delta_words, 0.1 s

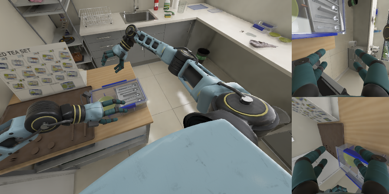R -214 384 481, -69 64 -34, 64 76 14, 69, tips 19 -43 131, 19 42 131, -19 43 131, -19 -43 132. L -118 385 180, 68 64 36, 64 -76 15, 70, tips 19 43 131, 19 -44 131, -19 -42 131, -19 43 131. Base. Camera 578, 0 83 55, 100 0 0

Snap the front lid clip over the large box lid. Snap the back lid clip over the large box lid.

R right 20 up 27 away 11 tipaway 0 open 1t500500500i500501500m500499500r500500500 L left 20 up 28 near 12 tipaway 0t500500500i500500500m500500500r500501500 B500500500
